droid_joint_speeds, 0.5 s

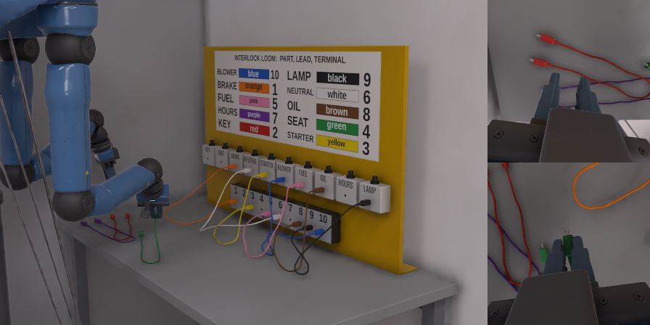R joints -29 -10 109 22 -62 -33, 417 59 77, 36 58 -73, 85 -53 0, 13. L joints 19 -12 132 7 -107 -26, 375 290 135, 25 -4 -97, -17 -98 0, 24. Torso joints 774. Base. Camera -450 -1723 596, 55 82 -18, 83 -56 -2

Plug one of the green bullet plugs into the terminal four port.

[0.01, 0.09, 0.39, -0.72, -0.30, 1.06, 1.00, 0.00, 0.00, 0.00, 0.00, 0.00, 0.00, 0.74, 0.000, 0.000, 0.000, 0.000]
